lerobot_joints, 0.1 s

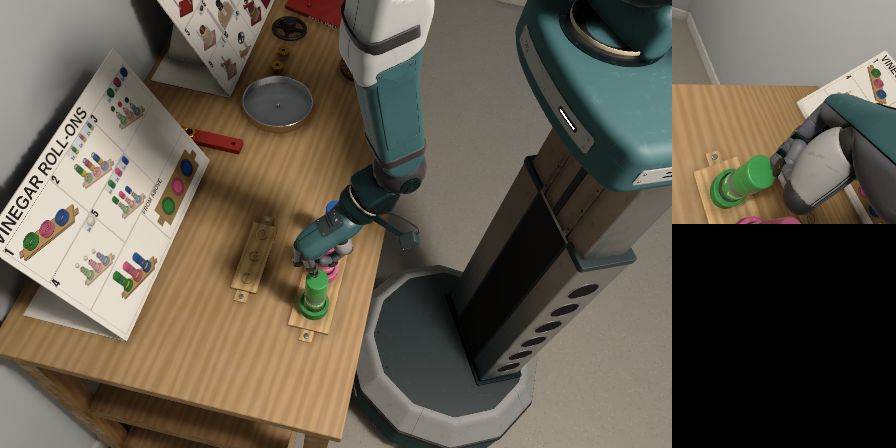R joints -9 72 124 -54 2, 442 80 149, 1 3 -100, 99 13 2, 0, tips 22 44 80, 16 52 126, 6 44 75. Torso joints 971. Base. Camera 577 514 987, -18 -52 -84, -97 22 8
{"j1.pos": -9.4, "j2.pos": 71.7, "j3.pos": 124.3, "j4.pos": -54.1, "j5.pos": 2.2, "grip.pos": 0, "thumb_x.pos": 21.8, "thumb_y.pos": 44.4, "thumb_z.pos": 80.1, "index_x.pos": 16.4, "index_y.pos": 52.2, "index_z.pos": 125.8, "middle_x.pos": 6.4, "middle_y.pos": 43.9, "middle_z.pos": 74.8, "t1.pos": 970.7, "forward.pos": 0.0, "left.pos": 0.0, "turn_left.pos": 0.0}

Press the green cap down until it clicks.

{"j1.pos": -9.3, "j2.pos": 74.6, "j3.pos": 123.5, "j4.pos": -59.3, "j5.pos": 1.0, "grip.pos": 0, "thumb_x.pos": 21.4, "thumb_y.pos": 44.1, "thumb_z.pos": 79.6, "index_x.pos": 16.4, "index_y.pos": 48.2, "index_z.pos": 124.8, "middle_x.pos": 6.6, "middle_y.pos": 43.9, "middle_z.pos": 74.6, "t1.pos": 970.7, "forward.pos": 0.1, "left.pos": 0.0, "turn_left.pos": 0.0}
